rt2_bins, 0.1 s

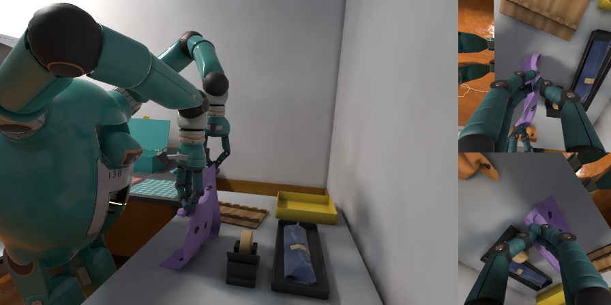R 393 -134 179, -1 0 -100, -71 71 1, 0, tips 0 -4 145, 12 -1 144, -12 7 147. L 406 67 235, 0 8 -100, 100 7 0, 0, tips 0 5 145, 12 -5 147, -12 -2 147. Base. Camera 580 -788 420, -15 98 -17, 99 16 5

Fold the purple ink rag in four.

0 125 130 131 128 128 128 255 128 128 128 128 128 128 128 128 128 124 130 131 128 128 138 255 128 128 128 128 128 128 128 128 128 128 128 128
